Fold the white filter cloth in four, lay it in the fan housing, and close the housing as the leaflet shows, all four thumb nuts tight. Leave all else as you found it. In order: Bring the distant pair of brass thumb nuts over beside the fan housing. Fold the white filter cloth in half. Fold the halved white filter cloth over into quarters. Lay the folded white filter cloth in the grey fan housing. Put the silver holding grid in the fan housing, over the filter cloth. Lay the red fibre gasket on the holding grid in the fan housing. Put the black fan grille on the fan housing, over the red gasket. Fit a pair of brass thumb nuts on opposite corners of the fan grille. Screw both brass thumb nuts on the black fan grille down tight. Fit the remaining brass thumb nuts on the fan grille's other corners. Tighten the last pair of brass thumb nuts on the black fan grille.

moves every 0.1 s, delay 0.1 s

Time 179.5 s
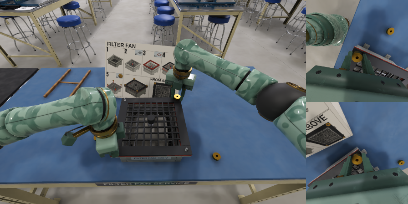C546 R530613360500600500581500441029e577561306 L471613300500600500497500600029e403577289 E500546

R502500499500538500500 L500500499500536499500
L500500500500514500500
hold
hold
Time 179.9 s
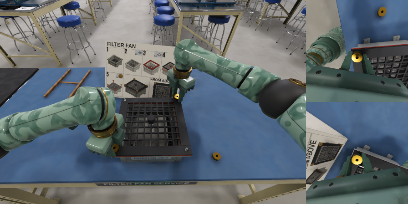C546 R530614360500600500558500419029e578559306 L471613300500600500530500596029e403579288 E500546

R502499500500477499515 L500499500500475500515
R501499500500452499500 L500499500500450500500e496486505
R501499499500441500500 L500499499500439501500
R500499499500439500500 L500499499500439501500e496484505
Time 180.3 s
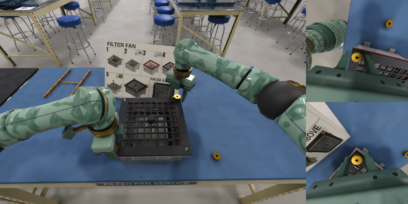C546 R530613360500600500592500461044e577561306 L471613300500600500473500596044e402574289 E500546

R501499500500439500500 L500499499501439500500
R500499500500439500500 L500499499501439500500
R500500499500439499500 L500500499500439500500
R500500499500439499500 L500499500500439500500e497486504
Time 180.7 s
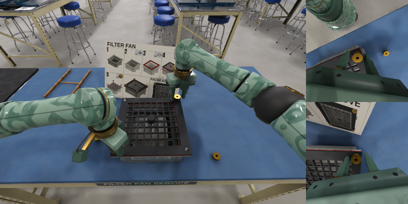C546 R530613360500600500588500548044e576564305 L471613300500600500408500539044e400567292 E500546

R499500499500439499500 L500499500500439500500
R499500500500439500500 L500499499500438500500
R500499500500439500500 L500500499500439500500
R501499499500439500500 L500500499500439500500e499488503
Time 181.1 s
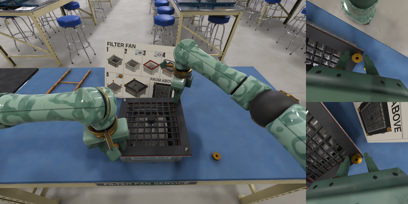C546 R530613360500600500518500598044e575567304 L471613300500600500412500452044e400561293 E500546

R500499499500439500500 L500499499500439500500
R500499500500439499500 L500499499500439500500
R500500500500439499500 L499499500500439500500
R500500499500440500500 L499500500500439500500e502487502
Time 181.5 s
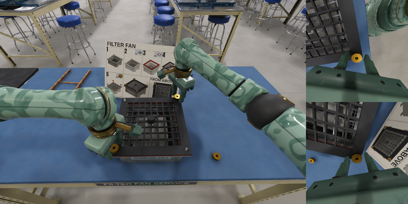C546 R530613360500600500435500576044e573569304 L471613300500600500482500402044e399554294 E500546

R500500499500439500500 L500500500500438501500
R500499500500439500500 L501499499500439500500
R500500500500439500500 L500499499500439500500e501489501
R499499500500440500500 L500500499500439500500
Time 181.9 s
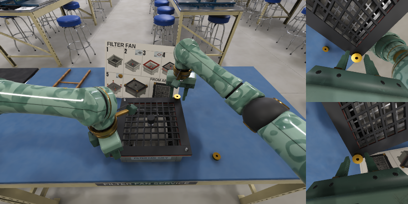C546 R530613360500600499400500497044e572572303 L471613300500600500566500425044e400549295 E500546

R499499499501439500500 L500500499500439500500
R500500499501439500500 L500499499500439500500
R501500500500439500500 L500499500500439500500
R500499500500447499460 L500499500500447500460e502491501
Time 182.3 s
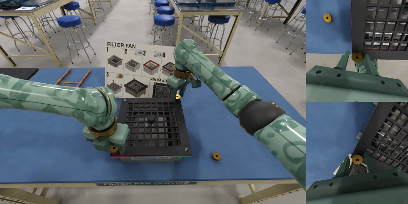C546 R530614360500600500440500420044e570574303 L471613300500600500600500504044e401544296 E500546

R500499500500489500460 L500499499500488500460
R500500499500534500460e500500500 L500500499500534500469
R501500500500557500490 L500500499500557500500
R501500500500562500490 L500500500500561500500
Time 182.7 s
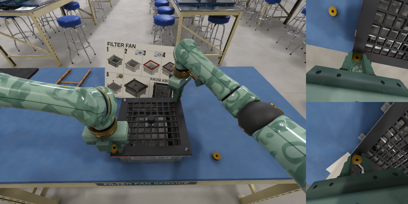C546 R530614360500600500423500436027e570574303 L471613300500600500598500481027e400545296 E500546

R501500501500563500490 L500500500500562500500e498515498
R501500501500563500500 L501500500500562500500
R501500501501563500500 L501500500499561500500
R502500501501562500500 L501500499499561500500
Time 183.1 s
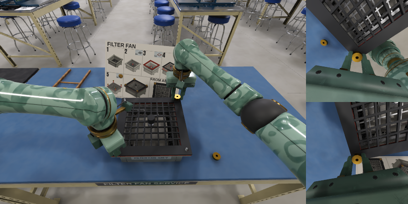C546 R530613360500600500402500521027e572571303 L471613301500600500546500411027e400551295 E500546

R502500501501562500500 L502500499500561500500e500516498
R502500501500563500500 L502500499500561500500
R502500501500563500500 L502500499499561500500
R502500500501563500500 L502500499499561500500
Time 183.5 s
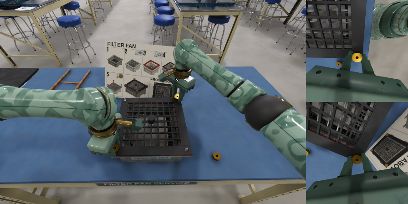C546 R530613360500600499455500589027e574569304 L471613301499600501460500408027e400557294 E500546

R502500500501562500500 L502500498499561500500
R502500500500562500500 L502500498499561500500e500516497
R502500500500562500500 L502500498499561500500
R502500500501563500500e502496502 L501500498499561500500
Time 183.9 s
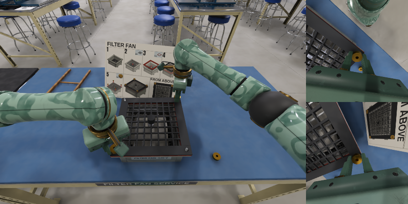C546 R530613360500600500542500591027e575566305 L471613301500600501403500474027e400562293 E500546

R502500500500563500500 L501500498499561500500
R502500500500563500500 L501500498499562500500e502518495
R502500500500563500500 L501500498499562500500
R502500500500562500500 L501500498499561500500
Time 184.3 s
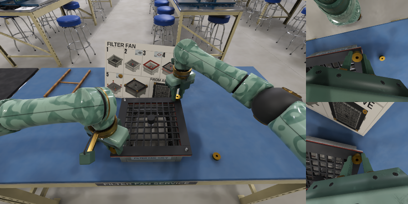C546 R529614360500600500597500524027e576564305 L471613301500600501419499559027e401569291 E500546

R502500500500562500500 L501499498499561500500
R502500500500562500500 L501499499499561500500e504519494
R502500500500563500500 L501499499499561500500
R502500500500559500500 L501499499500557499500
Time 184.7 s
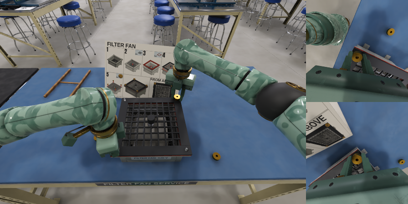C546 R530614360500600500580500440027e577560306 L471613300500600500495500600027e403576289 E500546

R502500500500538500500 L500499499500536499500
L500499500500514500500
R502500500500504500500
hold
